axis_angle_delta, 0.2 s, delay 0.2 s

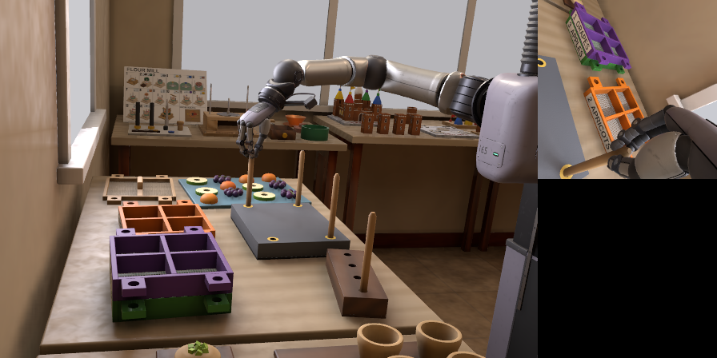R 587 -195 159, 3 1 -100, 87 49 3, 3, tips 12 31 104, 20 46 105, 5 48 105, -8 36 47. Base. Camera 850 1002 420, -24 -94 -25, -97 23 7

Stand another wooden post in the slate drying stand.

position: 0.0 0.0 -0.5; gripper: 0.0; thumb: 0.0 0.3 -0.1; index: -0.1 -0.2 0.0; middle: 0.0 -0.2 -0.1; ring: 0.0 0.0 0.0
base: 0.0 0.0 0.0
